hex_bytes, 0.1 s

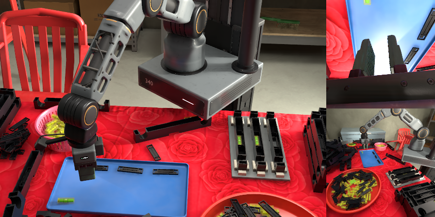R -194 774 806, 0 100 -1, -23 1 97, 24. Base. Camera 866, 0 58 81, 100 0 0

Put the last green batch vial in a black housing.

8C97D58547F280E8B2BE1800800800
